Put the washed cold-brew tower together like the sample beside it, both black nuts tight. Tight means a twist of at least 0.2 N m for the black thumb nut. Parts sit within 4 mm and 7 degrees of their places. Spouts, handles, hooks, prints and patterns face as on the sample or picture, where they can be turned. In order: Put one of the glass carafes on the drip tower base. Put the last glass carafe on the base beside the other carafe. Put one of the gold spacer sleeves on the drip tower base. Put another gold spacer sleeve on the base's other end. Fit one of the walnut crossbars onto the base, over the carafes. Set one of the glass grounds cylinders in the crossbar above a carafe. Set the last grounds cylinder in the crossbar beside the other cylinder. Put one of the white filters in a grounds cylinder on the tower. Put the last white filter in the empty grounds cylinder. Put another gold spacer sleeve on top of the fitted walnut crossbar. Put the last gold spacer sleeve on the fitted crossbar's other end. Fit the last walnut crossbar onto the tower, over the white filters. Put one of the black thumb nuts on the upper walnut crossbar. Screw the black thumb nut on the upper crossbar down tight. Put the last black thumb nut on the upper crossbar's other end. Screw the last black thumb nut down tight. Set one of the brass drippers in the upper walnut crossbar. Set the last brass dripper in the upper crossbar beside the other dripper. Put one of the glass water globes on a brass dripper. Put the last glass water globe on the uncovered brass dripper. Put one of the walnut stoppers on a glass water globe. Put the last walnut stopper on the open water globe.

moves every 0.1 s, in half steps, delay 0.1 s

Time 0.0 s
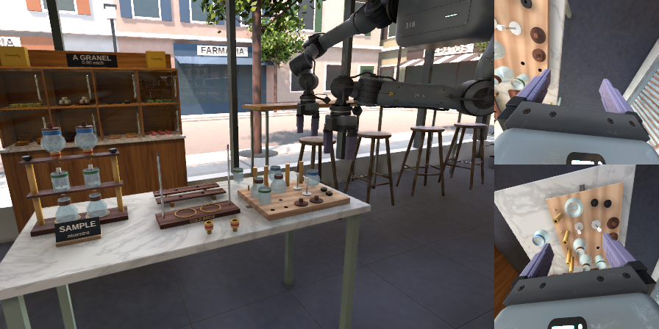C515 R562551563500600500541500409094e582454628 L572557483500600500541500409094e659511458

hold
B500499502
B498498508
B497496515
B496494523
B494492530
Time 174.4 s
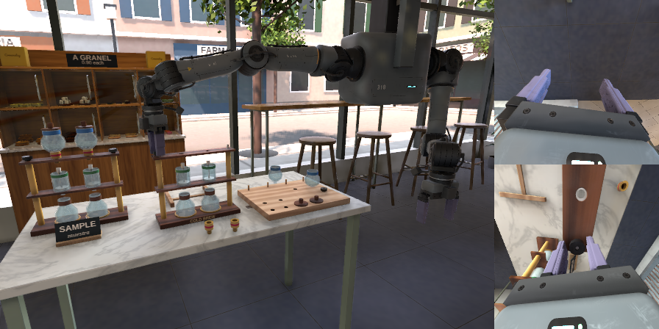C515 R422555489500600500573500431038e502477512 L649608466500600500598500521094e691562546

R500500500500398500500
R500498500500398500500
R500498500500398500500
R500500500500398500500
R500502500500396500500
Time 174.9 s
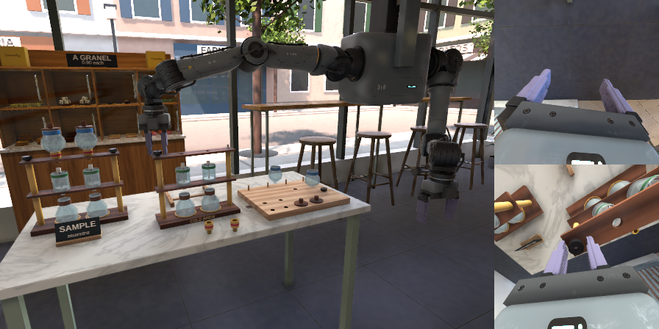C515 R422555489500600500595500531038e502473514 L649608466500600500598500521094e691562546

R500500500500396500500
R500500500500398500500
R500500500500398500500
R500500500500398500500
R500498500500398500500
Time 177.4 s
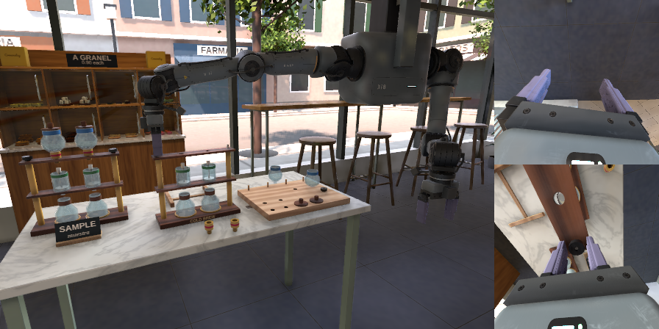C515 R422555489500600500548500412038e500483520 L649608466500600500598500521094e691562546

R500502500500452500500
hold
hold
hold
hold
hold
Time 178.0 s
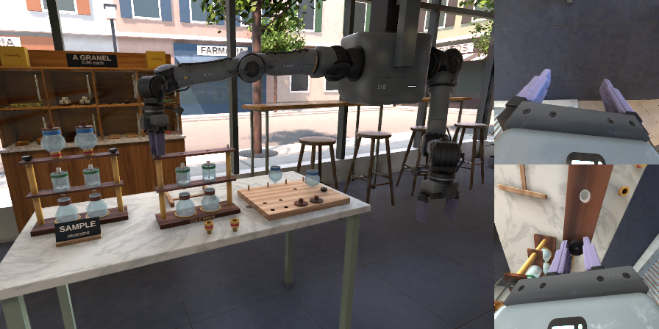C515 R422555489500600500571500430027e500483520 L649608467500600500598500521094e691562546

R499500498500532500500
R499500498500568500500
R499500498500590500500
R499500498498602501500
R500500500498604501500
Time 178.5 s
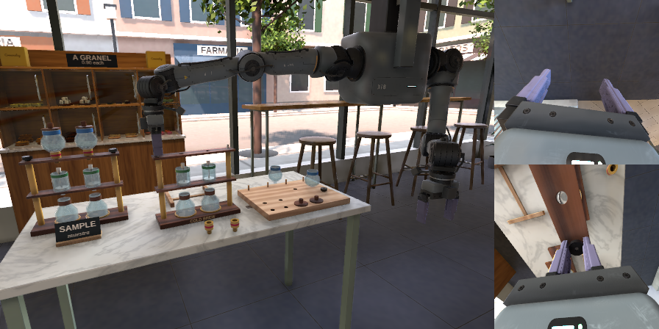C515 R422555489500600500517500401026e500482520 L649608466500600500598500521094e691562546

R500500500500604500500
R500500500500606500500
R500500500500606500500
R498500501500604500500
R499500502500604500500
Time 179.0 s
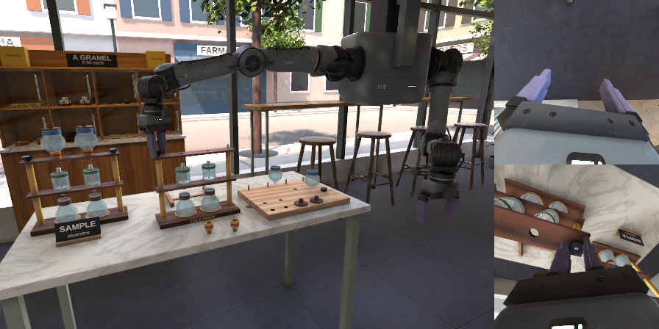C515 R422555489500600500426500432026e501477518 L649608466500600500598500521094e691562546

R501500502500606500500
R501500502500606500500
R501498502500604500500
R501498502500604500500
R501498504500604500500
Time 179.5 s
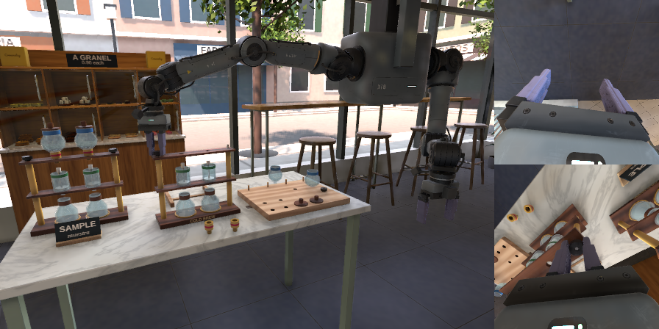C515 R422555489500600500403500526026e502470515 L649608466500600500598500521094e691562546

R501498504500604500500
R501498504500606500500
R502498501500604500500
R502500501500604500500
R502500501500604500500
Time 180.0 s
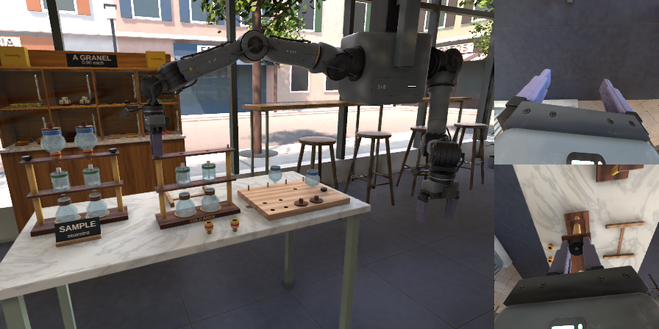C515 R421555489500600500470500595026e502468515 L649608466500600500598500521094e691562546

R502500501500606500500
R502500501499606498500
R504500501499604498500
R504498501499604498500
R504500499499604498500
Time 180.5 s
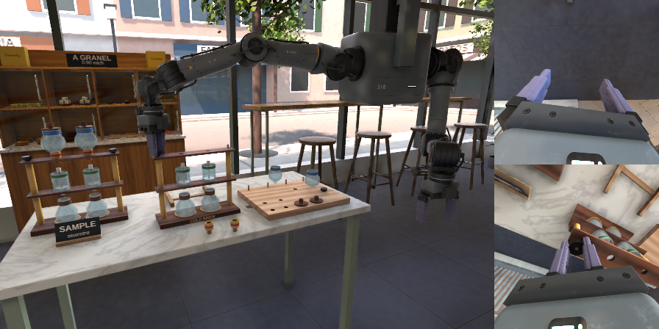C515 R422555489499600500564500577026e502472514 L649608466500600500598500521094e691562546

R502500499499604498500
R502500499498606501500
R502500499498606501500
R502500499498604501500
R500500500498604501500
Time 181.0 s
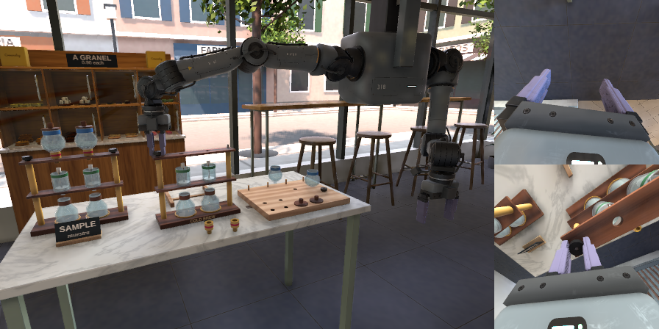C515 R422555489500600500599500488026e502476513 L649608466500600500598500521094e691562546

R500500500498604501500
R500500500498604501500
R500500500500606500500
R500500500500604500500
R498500501500590500500
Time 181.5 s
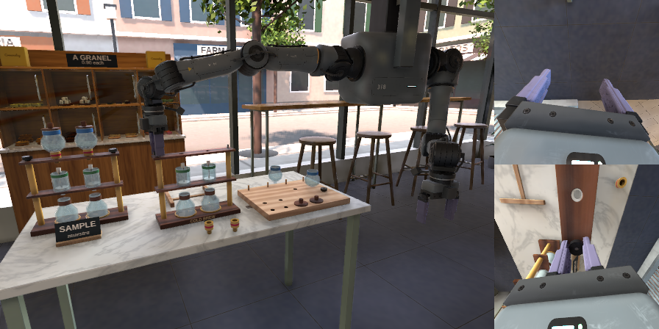C515 R422555489500600500544500410026e503478512 L649608466500600500598500521094e691562546

R498500501500574500500
R498500501500544500500
hold
hold
hold
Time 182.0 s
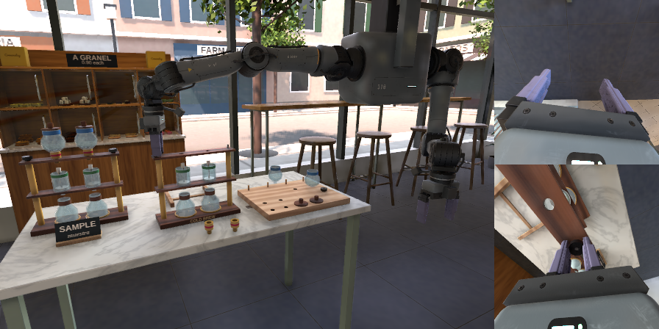C515 R422555489500600500509500400026e503478511 L649608466500600500598500521094e691562546

R498498501498494501512
R498498501498484501500
R498498501500454500500
R498498501500422500500
R500500500500406500500
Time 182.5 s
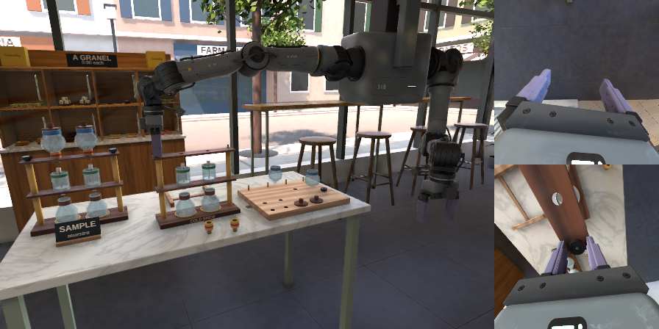C515 R422555489500600500542500409038e503478512 L649608466500600500598500521094e691562546

R500502500500400500500
R500500500500398500500
R500500500500398500500
R499500498500396500500
R500500500500396500500
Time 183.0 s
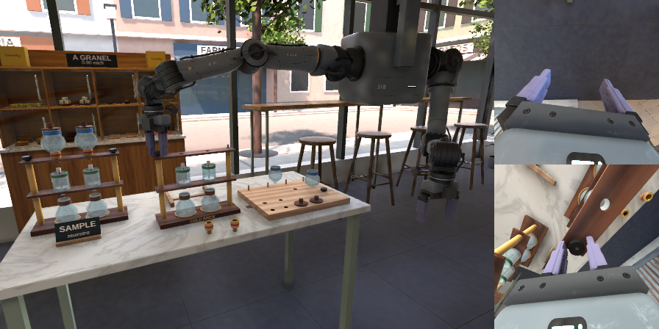C515 R422555489500600500599500483038e502475513 L649608466500600500598500521094e691562546

R500500500500398500500
R500500500502398499500
R500500500502398499500e500496500
R500500500500398500500
R500500500500398500500
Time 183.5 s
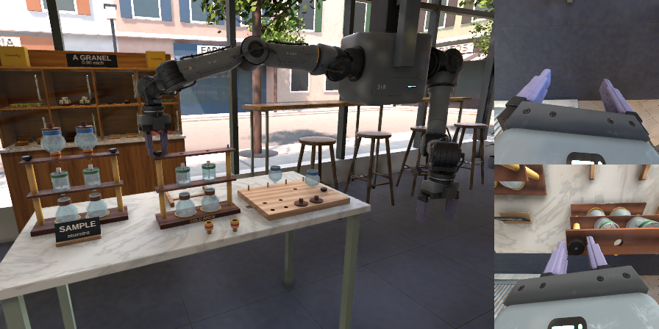C515 R422555489500600500569500572038e502473514 L649608466500600500598500521094e691562546

R500498500500396500500
R500498500500398500500
R500500500500398500500
R500500500500398500500
R500500500500398500500
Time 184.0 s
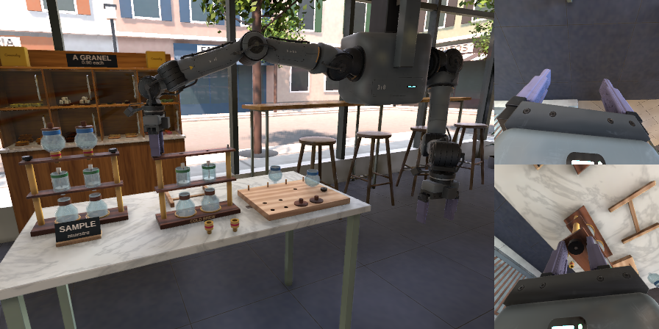C515 R422555489500600500478500597038e502468515 L649608466500600500598500521094e691562546

R500500500500398500500
R499500498500398500500
R499500498500398500500
R500500500500398500500
R500500500500400500500
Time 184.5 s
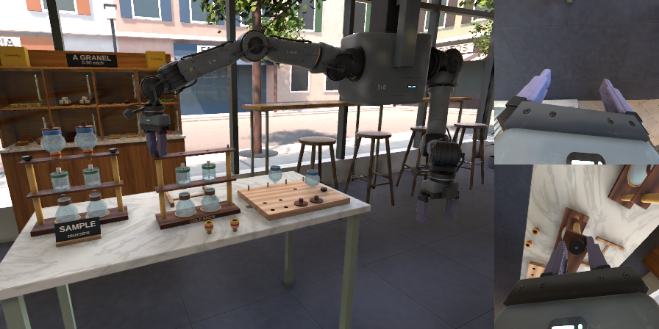C515 R422555489500600500406499535038e502468515 L649608466500600500598500521094e691562546

R500500500499400498500
R500500500499398498500
R500502500500398500500
R500502500500398500500
R500500500500398500500
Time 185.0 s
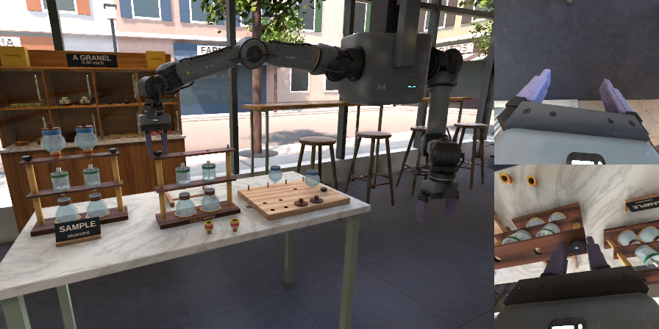C515 R422555489500600500418500442038e501474516 L649608466500600500598500521094e691562546

R500500500500398500500
R500500500499398498500
R500500500499398498500
R502500499500398500500
R502500499500398500500
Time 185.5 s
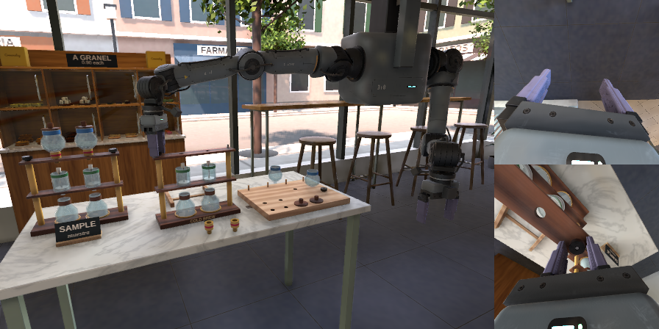C515 R422555489500600500503500400038e500482520 L649608466500600500598500521094e691562546

R500500500500400500478
R500502500500408500500
R500500500500420500500
R500500500500452500500
R500500500500484500500
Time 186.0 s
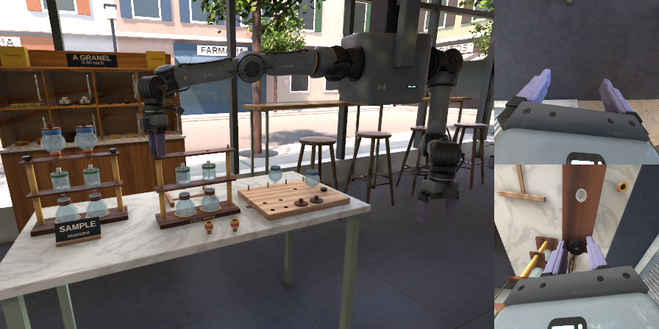C515 R422555489500600500571500430030e500483520 L649608466500600500598500521094e691562546

hold
hold
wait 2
R499500498500534500500
R499500498500570500500
R500500500500590500500
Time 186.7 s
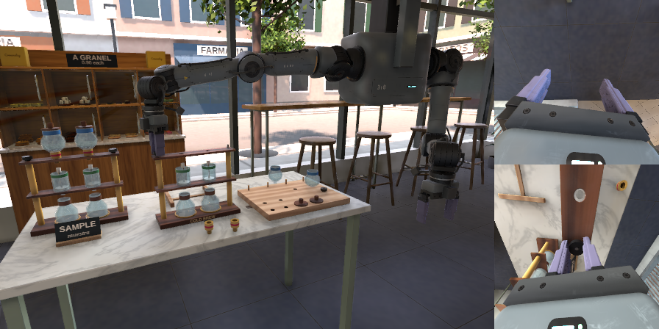C515 R422555489500600500558500419027e500483520 L649608466500600500598500521094e691562546

R500500500500600500500
R498500501500604500500
R498500501500604500500
R498500501500604500500
R498500501500604500500
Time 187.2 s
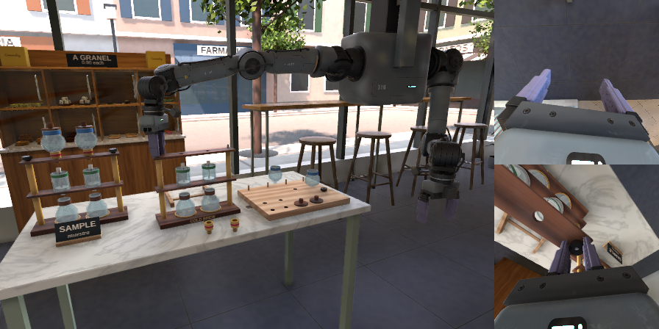C515 R422555489500600500467500405027e500481519 L649608466500600500598500521094e691562546

R498500501500606500500
R499500502500606500500
R499500502500604500500
R499500502500604500500
R499500502500604500500
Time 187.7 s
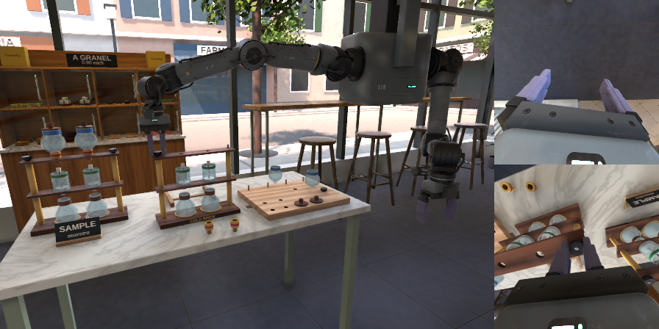C515 R422555489500600500401500486027e502472516 L649608466500600500598500521094e691562546

R501500504500604500500
R501500504500604500500
R501500504500604500500
R501500504502604499500
R501500504502606499500
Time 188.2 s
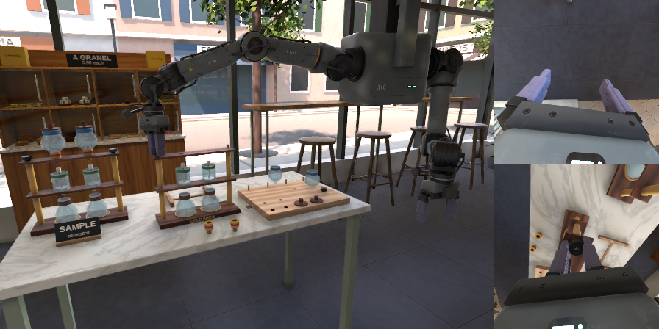C515 R422555489500600500435500576027e502468515 L649608466500600500598500521094e691562546

R503500503500606500500
R503500503500604500500
R503500503499604498500
R502500501499604498500
R502500501499604498500
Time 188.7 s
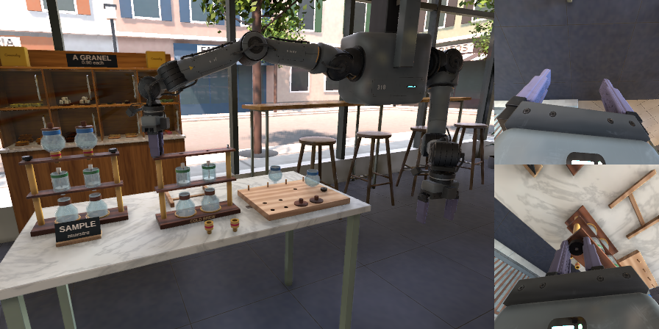C515 R422555489499600500519500598027e502469515 L649608466500600500598500521094e691562546

R502500501499604498500
R502500501499604498500
R502500499500606500500
R502500499500606500500
R502500499498604501500
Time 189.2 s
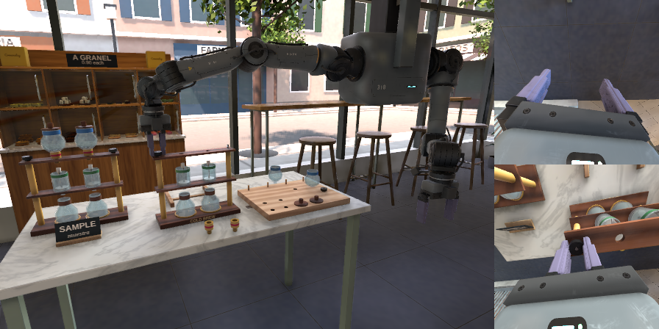C515 R422555489500600500593500537027e502474513 L649608466500600500598500521094e691562546

R502500499498604501500
R500500500500604500500
R500500500500604500500
R500500500500604500500
R500500500500604500500
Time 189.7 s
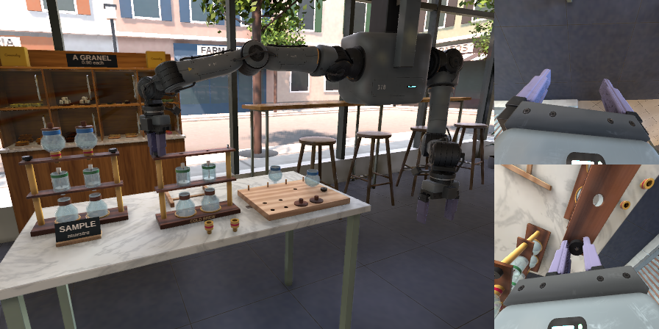C515 R422555489500600500575500434027e503478512 L649608466500600500598500521094e691562546

R500500500500602500500
R500500500500592500500
R498500501500574500500
R498500501500544500500
hold
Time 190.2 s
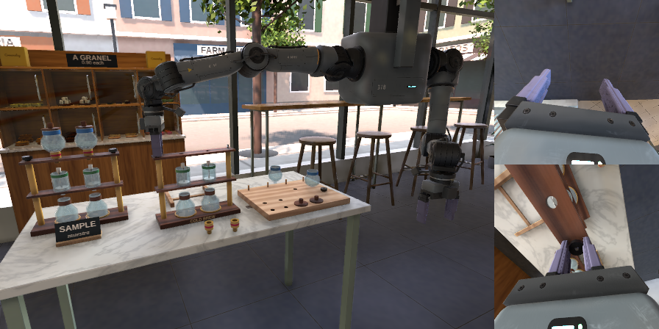C515 R422555489500600500511500401027e503479511 L649608466500600500598500521094e691562546

hold
hold
R498500501499496502511
R498500501498486501500
R498500501500454500500
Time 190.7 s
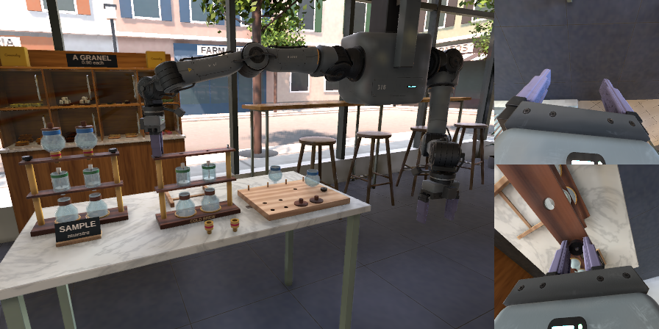C515 R422555489500600500514500401027e503479512 L649608466500600500598500521094e691562546

R498500501500422500500
R500500500500404500500
R500500500500398500500
R499500498500398500500
R500500500500398500500
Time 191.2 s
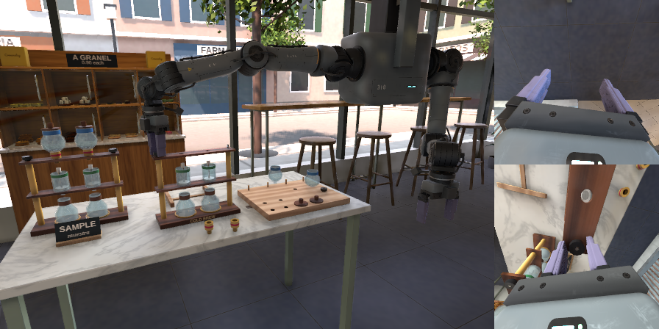C515 R422556489500600500585500447038e502477512 L649608466500600500598500521094e691562546

R500498500500398500500
R500498500500396500500
R500500500500396500500
R500502500500398500500
R500500500500398500500
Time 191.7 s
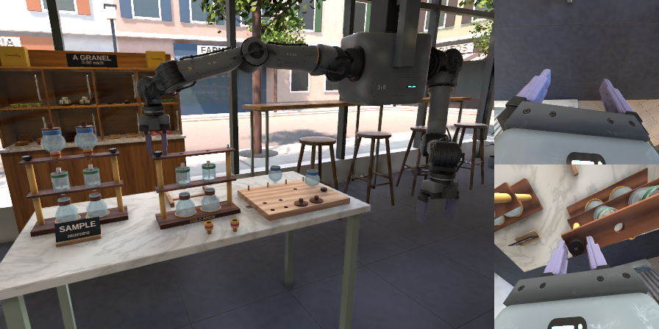C515 R422555489500600500591500541038e502474514 L649608466500600500598500521094e691562546

R500500500500398500500
R500500500500398500500
R500500500500398500500
R500500500500398500500
R500500500500398500500
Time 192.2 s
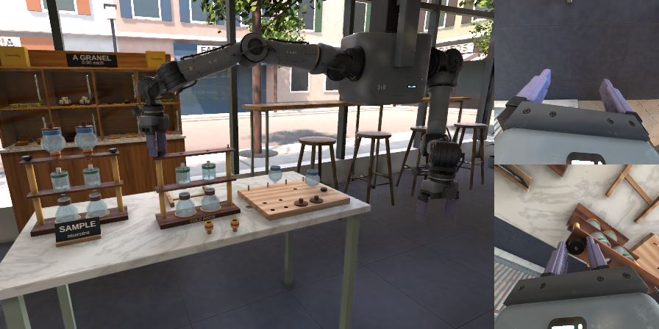C515 R422556489500600500517500599038e502470515 L649608466500600500598500521094e691562546

R500498500500398500500
R500500500500398500500
R498500501500398500500
R500500500500398500500
R499500498498398501500
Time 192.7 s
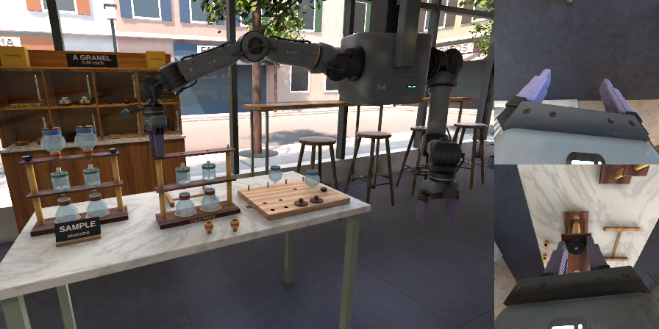C515 R422555489500600501427500569038e502468515 L649608466500600500598500521094e691562546

R499500498498398501500
R500500500500398500500
R500500500500400500500
R500502500499398498500
R500500500500398500500
